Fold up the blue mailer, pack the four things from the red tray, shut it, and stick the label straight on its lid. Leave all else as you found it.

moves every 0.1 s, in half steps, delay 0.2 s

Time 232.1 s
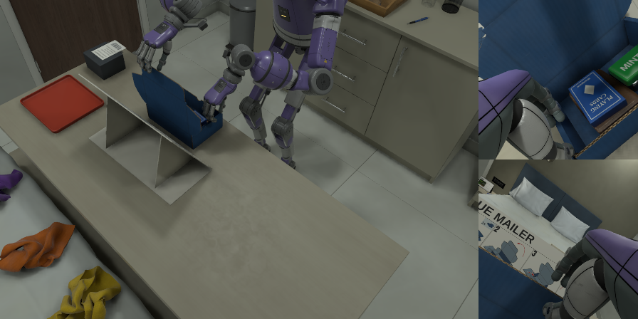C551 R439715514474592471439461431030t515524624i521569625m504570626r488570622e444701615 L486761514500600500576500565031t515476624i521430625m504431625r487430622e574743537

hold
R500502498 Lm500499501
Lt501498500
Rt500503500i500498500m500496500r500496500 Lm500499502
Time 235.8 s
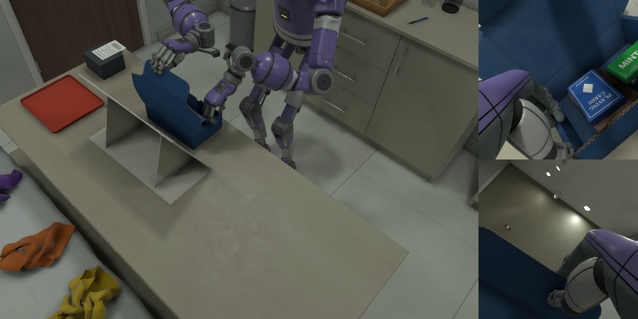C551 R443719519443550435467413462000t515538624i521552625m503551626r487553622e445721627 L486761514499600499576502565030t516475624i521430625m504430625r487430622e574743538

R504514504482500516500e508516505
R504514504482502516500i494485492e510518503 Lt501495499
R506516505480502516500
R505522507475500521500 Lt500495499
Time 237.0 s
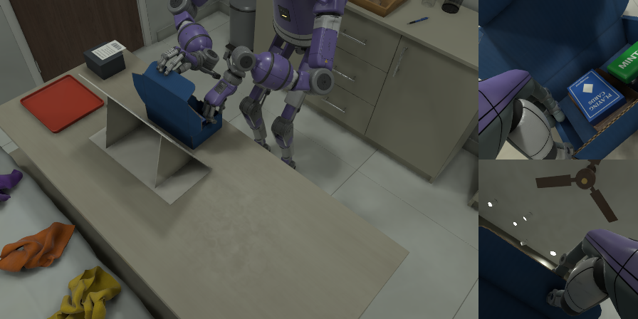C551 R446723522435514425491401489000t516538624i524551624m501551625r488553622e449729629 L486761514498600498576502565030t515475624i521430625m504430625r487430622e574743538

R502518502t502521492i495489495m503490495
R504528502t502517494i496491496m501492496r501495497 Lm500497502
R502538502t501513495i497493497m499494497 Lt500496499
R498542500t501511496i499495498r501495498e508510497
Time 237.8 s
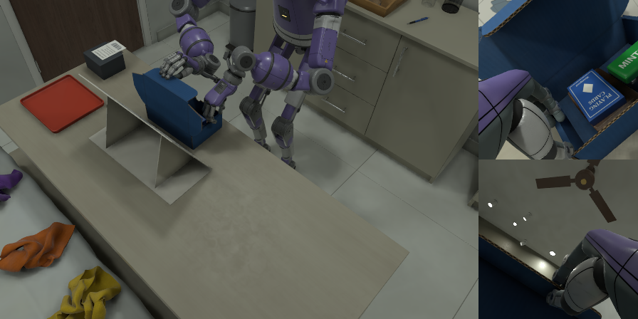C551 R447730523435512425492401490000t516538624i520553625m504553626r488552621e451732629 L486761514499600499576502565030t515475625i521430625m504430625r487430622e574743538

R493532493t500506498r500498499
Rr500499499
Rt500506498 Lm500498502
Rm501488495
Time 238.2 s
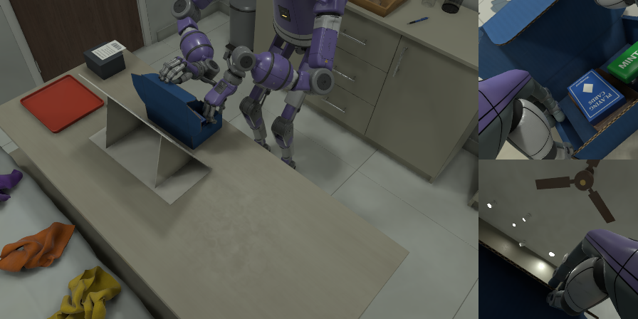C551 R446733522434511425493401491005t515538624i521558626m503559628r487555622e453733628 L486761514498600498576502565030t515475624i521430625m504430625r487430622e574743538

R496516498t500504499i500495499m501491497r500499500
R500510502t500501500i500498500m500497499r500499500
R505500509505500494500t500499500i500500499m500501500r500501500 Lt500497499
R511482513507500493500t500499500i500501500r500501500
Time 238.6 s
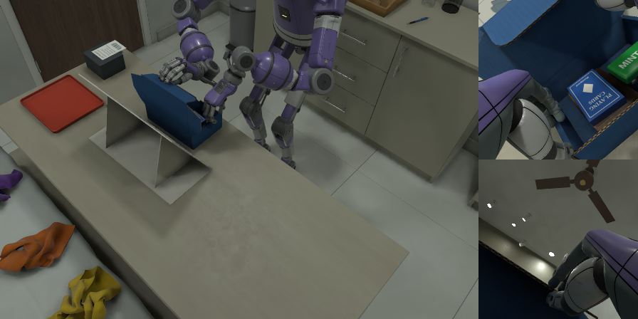C551 R446734522434511426493401491006t515538624i521559627m504559629r487556622e453733628 L486761514498600498576502565030t515475624i521430625m504430625r487430622e574743538

R514464518509500491500t500498500i500502500m500502500r500502500
R516450518514500485500t500497500i500502500m500503500r500502500
R516442520518500482500t500494500i500505499m500507499r500505499e474472515 L502508500
R520438522522500480500t500489500i500509499m500509498r500511499e475468511 L502478500
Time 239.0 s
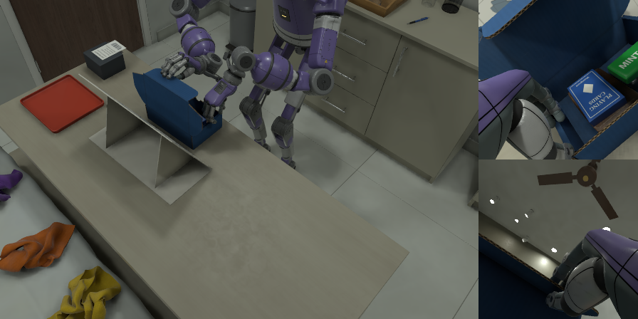C551 R449728526435518426488402486010t515536624i521561627m504561628r487558622e449731632 L486761514498600499576502565030t515476624i521430625m504431625r487430622e574743538

R515446528522498482500m500507498e476468515 L502452498504498498500
R490468537522488484500m500503498e464460548 L507450491505490507500t500501500m500500499
R463490544522478486500e454450585 L513472487507482513500t500503501m500502498
R448498547522472486500e454440604 L516484486508478515500
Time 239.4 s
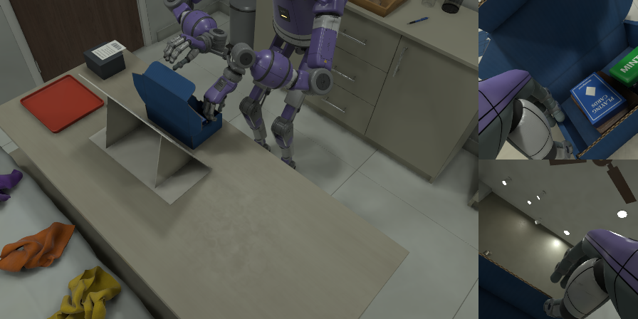C551 R453717531440538430475408471029t515526624i521569626m504570626r487569621e443724638 L486755514498600500575501566028t515473623i521430625m504428627r487430622e572741536

R446498548522472486500e462434608 L516484482508478517500
R446502548522474482500e474434602 L518488482508478515500
R447504546519478478500e486438591 L518486482508478517500
R449506541514488469500 L516486484508478517500
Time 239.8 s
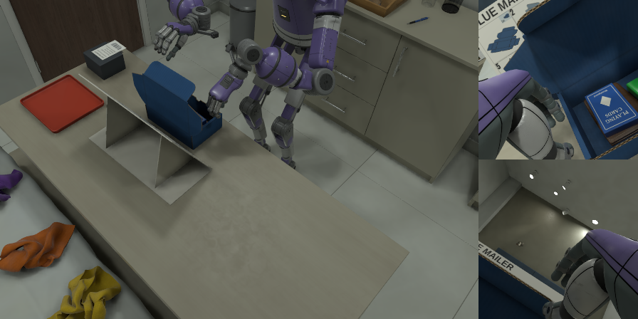C551 R441717542461557428474418449030t515525624i521570626m504570625r487570621e435711659 L490750510485599505562505578031t515476624i521430625m504430625r487430622e576743537

R456510533510500465500 L516486484508478515500
R463512526508508463500 L516486482508478515500
R469514521506510464500 L516488484508478517500
R472514517502514466500 L516488484508478517500
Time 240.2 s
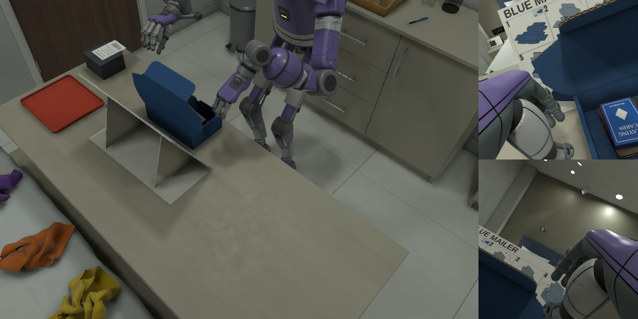C551 R433719549477569431460429442030t515525624i521570626m504570625r487570621e434703670 L492747507474596508549507587031t515476624i521430625m504430625r487430622e579745539

R474514517502516466500 L516486484508478517500
R478514514502518466500 L516486484508478515500
R479514512502518466500 L516486484508478517500
R481516512502518468500 L514488481508480517500
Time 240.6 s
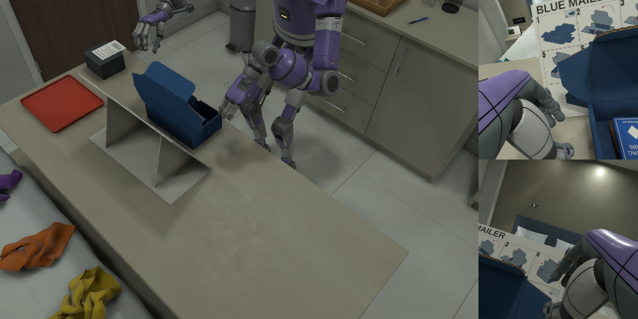C551 R428722553489575435438444446030t515525624i521570626m504570625r487570621e434702673 L495744504460591508534506594031t515476624i521430625m504430625r487430622e581747542

R481514512502518468500 L512488479508480517500
R479516512500518466500 L511488475508480519500
R477516511500518466500 L508488469510484521500
R475518509500518468500e498490500 L498490460510490521500
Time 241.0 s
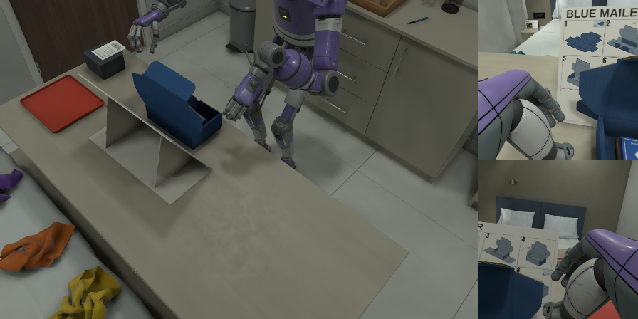C551 R424725556500577436419462455030t515525624i521570626m504570625r487570621e435701673 L498741499447585506518504598031t515476624i521430625m504430625r487430622e582750544

R473518505500516468500e498492498 L492492449509494523500
R468522500498514466500 L478498441507504523500
R462528494496510465500 L469502438504514521500
R449538474489500471500 L461506435502520520500
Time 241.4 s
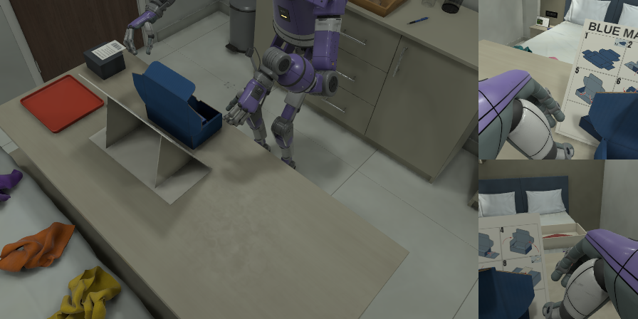C551 R419729557511575435407484466030t515525624i521570626m504570625r487570621e434700673 L497738490434574509512499599031t515476624i521430625m504430625r487430622e580749544

R445542454484490478500 L458504443502520520500
R465538434481486486500 L447504472502516516500
R492528429485488492500 L444502498501510510500
R505514456492494499500 L465502508
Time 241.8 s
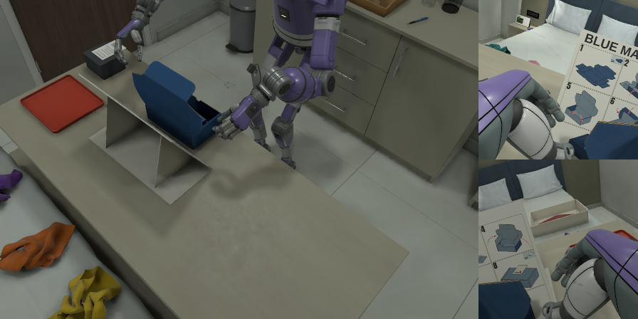C551 R409737550527566430406500465030t515525624i521570626m504570625r487570621e434704665 L488739478426564520525499597031t515476624i521430625m504430625r487430622e575745540

R504504484
L500500502
R500500500500500500500
hold
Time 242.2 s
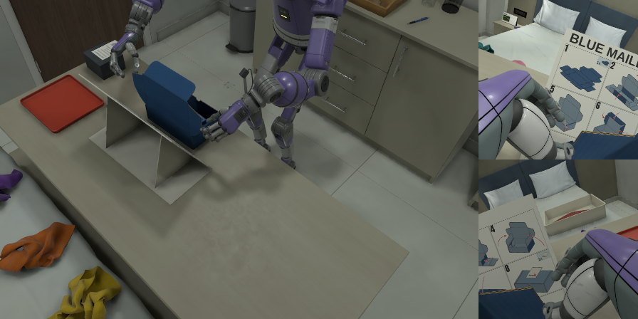C551 R410739542531561427408500461030t515525624i521570626m504570625r487570621e434707660 L482739479425562522528500596031t515476624i521430625m504430625r487430622e572745540

hold
R517500478 L482500518500496502500
R533500457e502508466 L464500534500492502500
R537502458e502508466 L460502534
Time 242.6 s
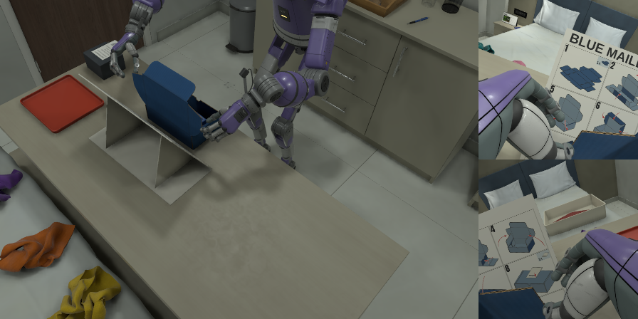C551 R410739542531562428408500461030t515525624i521570626m504570625r487570621e434707659 L481739479424562522528500596031t515476624i521430625m504430625r487430622e571745541

R530500469498500500500 L467500526
R518500484 L480500516
hold
R500500500
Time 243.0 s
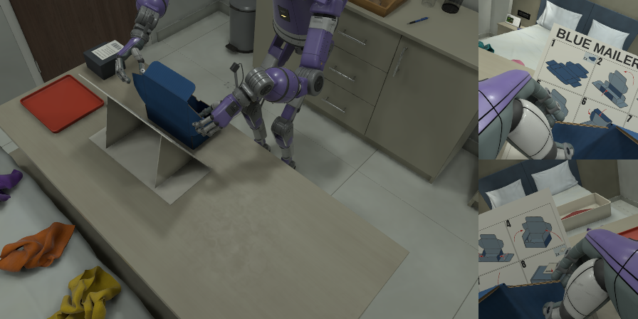C551 R417739534531561427408500460030t515525624i521570626m504570625r487570621e434709653 L473739486423561520525500597031t515476624i521430625m504430625r487430622e566747544

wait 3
Rt500505500i500493499m500495500r500496500 Lt500495500i500504500m500505500r500506500
hold
Rt500505500i500494500m500495500r500496500 Lt500495500i501504500m500505500r500506500
Rt500504500i500496500m500495500r500496500 Lt500496500i501505500m500505500r500506500
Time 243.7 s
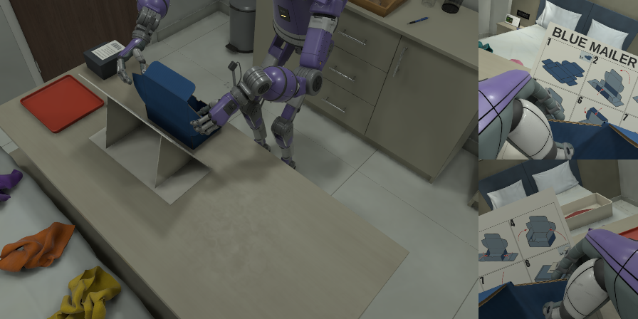C551 R418739534531561427408500460025t515527624i521566625m504567625r487568621e435709653 L473739486423561520525500597026t515473624i520432625m504433625r487433622e566747544

Rt500504500i500496500m500495500r500496500 Lt500496500m500505500r500506500
Rt500504500i500495500m500495500r500496500 Lt500496500i500505500m500505500r500506500
Rt500504500i500495500m500495500r500496500 Lt500496500i500505500m500505500r500501499
Rt500504500i500495500m500495500r500496500 Lt500495500i500505500m500505500
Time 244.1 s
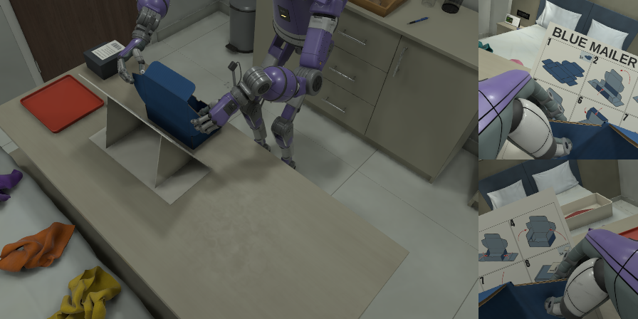C551 R418739534531561427408500460012t515533624i521559625m504560625r487562621e435709653 L473739486423561520525500597014t515468624i521438625m504440625r487441622e566747544

Rt500505500i500494500m500495500r501501500 Lt500501500i500505500m500506500
Rt499500500i500495500m500494500 Li500505500m500506500
Rt500502499i500498499m500499499r500499500 Lt500502500i500505500m500505500
Rt501512496i499495498m501497498r500499500 Lt500498499m500501499r501500500
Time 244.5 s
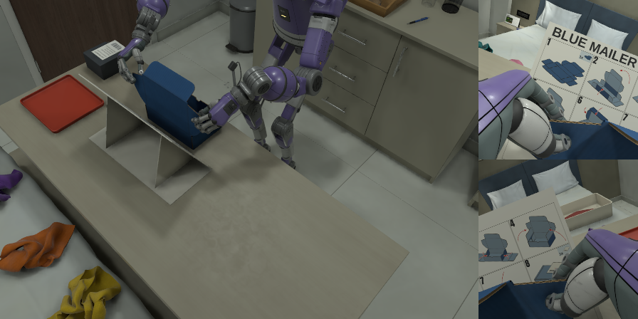C551 R417739534531561427408500460004t515535625i521553626m503555626r488562621e434709653 L473739486423561520525500597007t515467625i521445626m504446626r487440621e566747544

Rt503524491i499491495m501495496r500498499 Lt501487497i499504498m500503498r501501500
Rt503529488i499487494m501492496r501496499 Lt502482494i499506496m500505497
Rt503526488 Lt501488496i499503497m501505497
Ri498486494m500491496r500496499 Lt501487496i500505498m501507497r500502499
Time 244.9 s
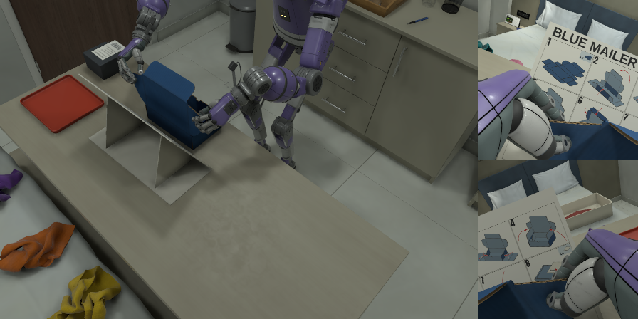C551 R418739533532561427408500460000t515539624i521551624m504555625r488561621e435709653 L473739486423561520525500597000t515463624i521449624m504446626r488440621e566747544

R500500500502506500500i498486493 L502500500500494500500t501485495i500507498m501508496
R502500502502518500500t503524489r500496499 L502500502500482500500t502483494i499508497m500509496r500502499
R504502504500528500500i501485493 L504500504502472500500t502480492i499509496m500509495e491516523
R508502505496534500500 L505500509502466502500t502477490i499511495m501510495r500502499e497516524
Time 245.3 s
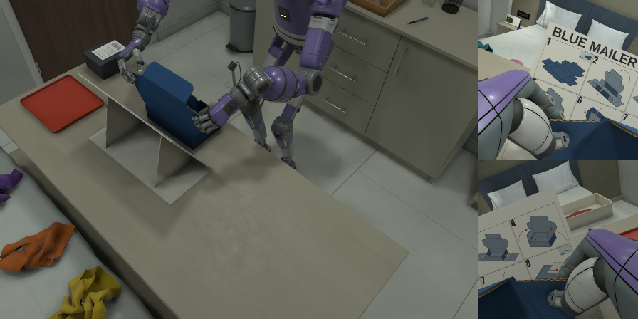C551 R418739533529561427407500463000t515539624i522550624m503555625r487560621e435710653 L473739486423561517522500598000t515462624i521449624m504447626r488441621e565748546

R509502507494538499500 L505502511500462504500t503476489m501510494r500503499e504514521
R511504509494540497500 L507502513499462506500t503475489i499512494m501512494e506512515
R513504510494540497500 L506502515499462506500e507510513
R513504510492540499500 L506502517499462508500e503508510
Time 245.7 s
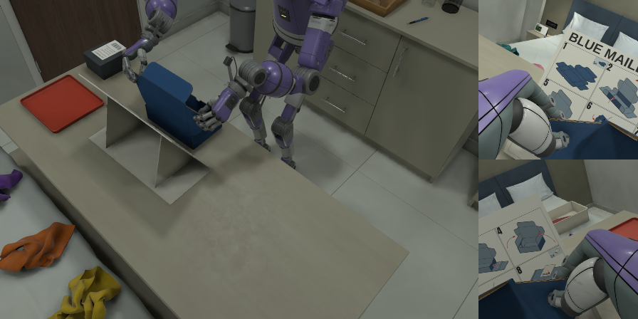C551 R419739534511559420401499487000t514539624i520550624m503555625r488560622e437717651 L474739487419559498497500600000t515462624i522450624m504447626r488440621e566751550

R515504508492540501500t505526489i500487494r500495498 L504502519499460510500i496510495e499506510
R519504506490540501500 L504504521499462510500e493504507
R521506506488530501500 L502504522499470510500e497502506
R524504503488516503500 L502504522497484512500e508506505
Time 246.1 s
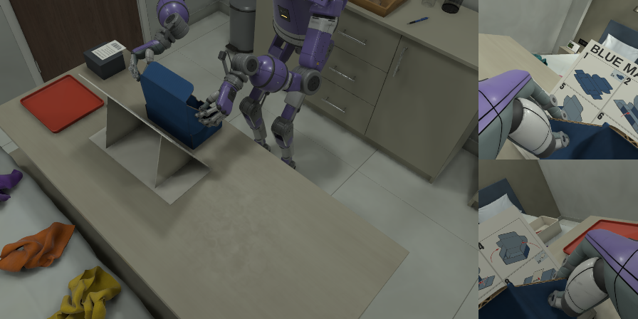C551 R422739536484553417402500519000t514538624i523549624m503554625r487560622e441724644 L475739491420553471467501594000t514462624i520450624m503447626r488440621e566753552

R520504500490506503500t506526488 L500504518497496512500t506475489e513506506
L499504510
hold
Ri495486493
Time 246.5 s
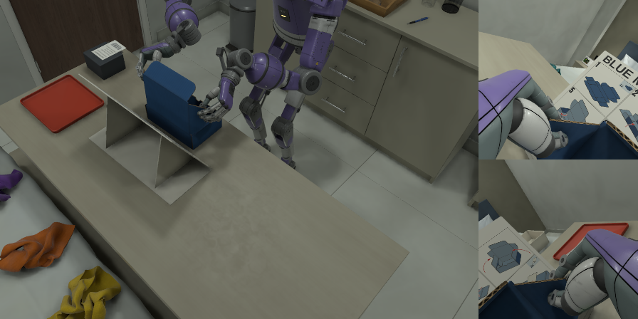C551 R425740537477547415403499526000t515539624i524550625m503554625r487559621e444727643 L476739494419547465460500592000t513461623i519450624m503447626r488442621e568754553

hold
R508500497496498500500t505521491i495488494r501497499 L495502508500500502500t506479492i501510496m502511495r500501500
R519500494490498501500t505519492i494489494m501494497r501498499 L492502515497500508500t505482493i501509496m502510495
R525502493488498503500t505517494i495490495 L489502523497502512500t505484494i501508496m501509495
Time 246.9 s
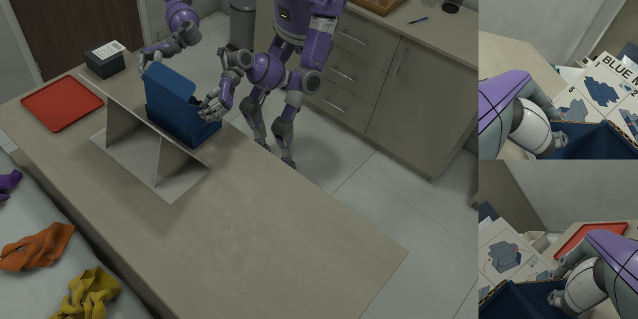C551 R425740537477547415403499526000t515539624i526549624m503554625r487558621e444727643 L476739494419547464460500592000t514461623i519450624m503447626r488443621e568754553

R527502489t505515495i498490496m501495498r500500501 L485502524t504486495i500508497m500508496
R528502485496498500500t505513495i499491496m501496498r500501501 L481500524500502504500t503487495i499508497e491504509
R524500483t504512495m500497499 L482498520i499508497m500506497e492498499
R523504493t503512496r500499500 L490504521500502502500t501487495i499507497m499505498
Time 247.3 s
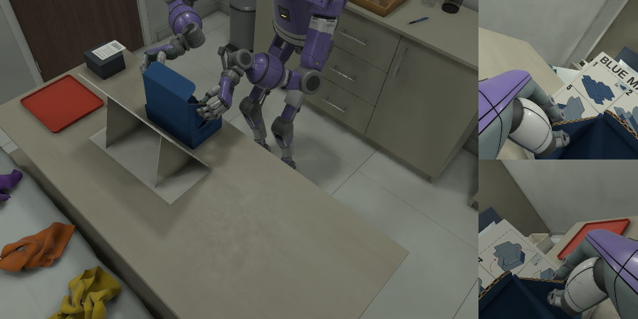C551 R429740536476541412403500526000t516540624i521553625m504553624r488557621e446730642 L474740498417542464460500592000t516462624i522448625m505449625r488443621e568755556

R527512507t503512496m500499500e502504504 L503512527500502502500t500488496e513506510
R534524518t502511497 L514522536i499507497m500505498e524512515
R536532524 L520530538
R536540524t501509497r500499500e521536527 L520540534t501490496
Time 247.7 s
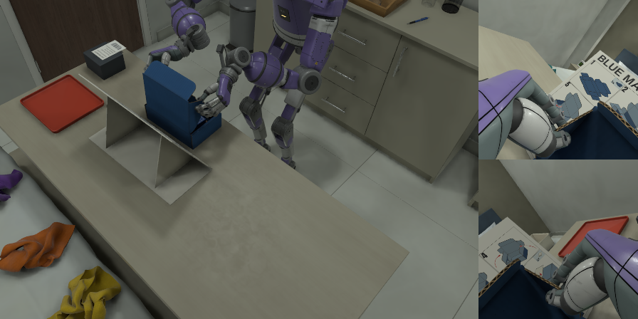C551 R434741538475540412404500527000t517540624i521555626m504554625r488557621e446731643 L475741503417540462459500591000t516462624i521446625m503448626r488443620e570757558

R532546524m500496498e525538529 L521546532m501507496
R530552519e525534527 L519552530t500490497
R526556515e527536525 L513556526i499510496
R519546508e526530519 L508546519
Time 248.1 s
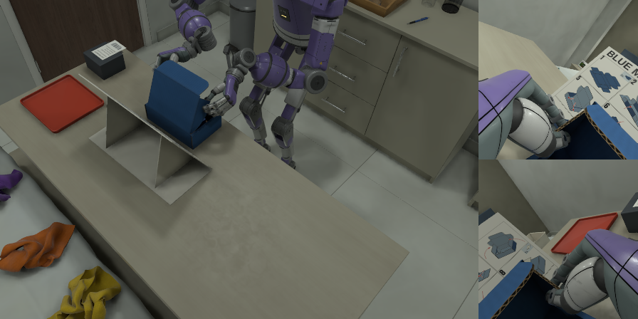C551 R439749544475540412404500527000t517539624i521555626m504554625r488556621e451738649 L480749510416540462459501591000t516462623i521446625m504447626r488443620e578760563

R510528501t500510496m500498499r500499500 L501526510i500508497
hold
hold
hold
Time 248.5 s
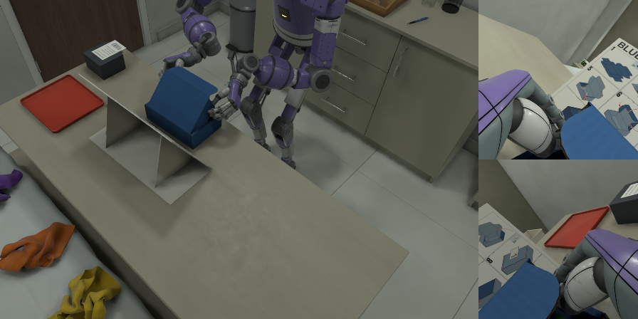C551 R441755546475540412404500527000t517539624i521555626m504553625r488555621e454742652 L482755512416540462459501591001t515462624i521446625m504447626r488443620e581761566

Rt499509497 Lt500495499i499504499m500503499
Lt499500500i499500500m500500501
Lt500501500i500499500m500499500r500499500
Lt500501500i500499500m500498500r500498500
Lt501502499i500499499m500498499r500497500
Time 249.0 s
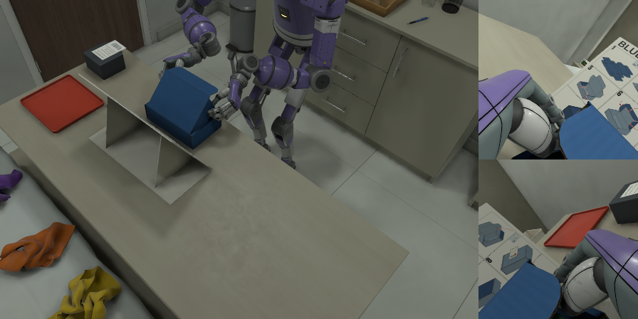C551 R441755547475540412404500527000t517539624i521555626m504553625r488555621e454742652 L482755512416540463459500591004t515464624i521444626m504446626r488443621e581761566

Lt500502500i500498500m500497500r500496500
Lt500509500i500491500m500489500r500491501
Lt500514500i500484499m500481499r500489501
Lt500517500i500478498m500479498r500483501
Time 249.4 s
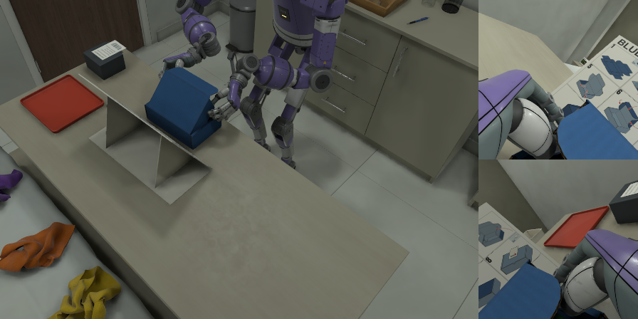C551 R441755546475540412404500527000t517539624i521555626m504553625r488555621e454742652 L482755512416541464460500592012t515467624i521439626m504441626r488438621e581761566

Rt499509497i499487495m500499500 Lt500515500i500481499m500484499
Lt500509500i500492500m500493500r500490500
Lt500504500i500500501m500498501r500496500
hold
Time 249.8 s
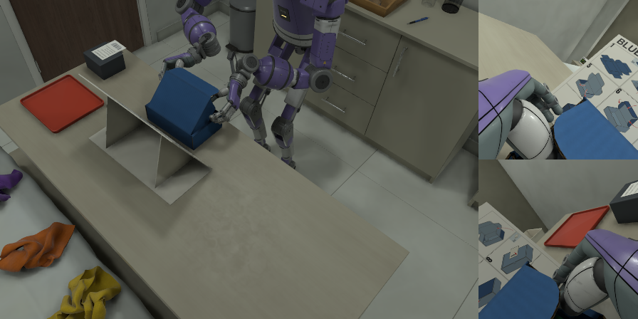C551 R441755546476540412404500527000t516539624i520554625m504553625r488555621e454742652 L481755512416541464460500592053t515486624i521417624m504419625r488420622e581761566

hold
L509502505
L522504517
L536502524
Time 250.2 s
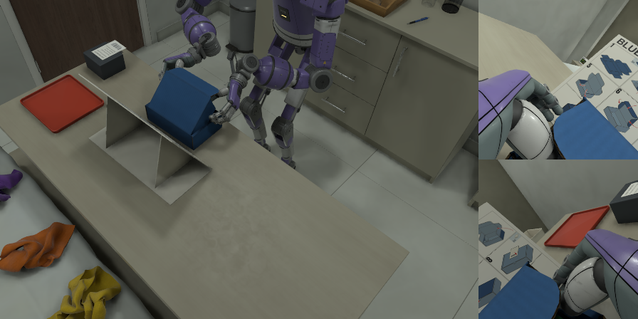C551 R441755546476540412404500527000t516539624i520554625m504553625r488555621e454742652 L482755513416541464460500592053t515487624i521419625m504419625r488419622e582761566

L542498521
L538492506499504494500e540494488
L526484487498514482500
Rt498509497 L513476473497522473500
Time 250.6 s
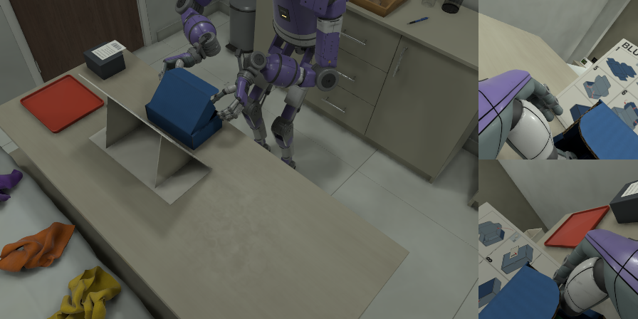C551 R441755546476540412404500527000t516539624i520554625m504553625r488555621e454742652 L490755517416542465461501592053t515487624i521419625m504419625r488419622e590761568

L509474471495524471500
L509474473495524471500
L509474473495524471500
L509474473495524471500
